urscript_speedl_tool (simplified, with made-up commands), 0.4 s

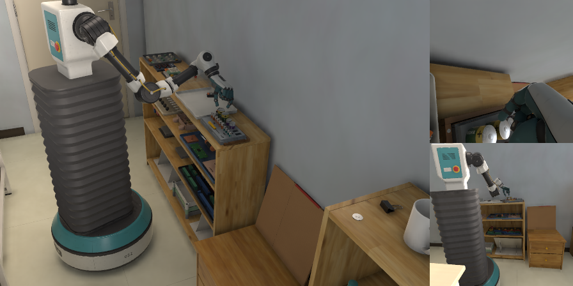R 58 766 1678, -8 95 -30, 93 -4 -38, 23, tips 15 20 124, 15 72 125, 6 44 73, -10 41 65, -21 39 59. Base. Camera 1723, 1 50 86, 100 -3 0

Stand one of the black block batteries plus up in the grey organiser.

speedl(in_tool([0.139, -0.106, -0.036, 0.19, 0.58, 0.94]), a=5)
rq_move(222)
set_thumb([0.000, 0.006, -0.001])
set_index([0.000, -0.007, -0.001])
set_middle([-0.001, 0.000, -0.002])
set_ring([-0.002, 0.000, -0.001])
set_little([0.000, 0.000, 0.000])
set_base([0.000, 0.000, 0.000])
